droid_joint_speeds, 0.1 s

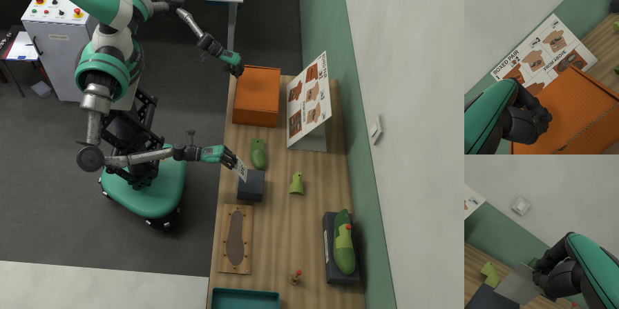R joints -14 63 -5 114 -40 -27 101, 533 -372 210, 76 -3 -65, 65 -4 76, 0, tips 16 41 123, 21 50 126, 4 51 124, -12 45 120, -28 49 109. L joints 55 53 -66 119 23 -61 60, 523 124 204, 30 -5 -95, -93 18 -31, 0, tips 12 -41 123, 22 -47 124, 4 -50 126, -13 -51 121, -27 -53 109. Torso joints 368. Base. Camera 529 -1245 1513, 0 57 -82, 100 6 4

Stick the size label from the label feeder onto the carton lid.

[0.02, -0.01, -0.03, 0.02, 0.00, -0.02, -0.02, 1.00, 0.000, 0.000, 0.000, 0.000, 0.000, 0.000, 0.000, 0.000, 0.000, 0.000, 0.000, 0.000, 0.000, 0.000, 0.000, 0.01, 0.01, 0.01, -0.01, 0.02, 0.01, -0.02, 1.00, 0.000, 0.000, 0.000, 0.000, 0.000, 0.000, 0.000, 0.000, 0.000, 0.000, 0.000, 0.000, 0.000, 0.000, 0.000, 0.000, 0.000, 0.000, 0.00]
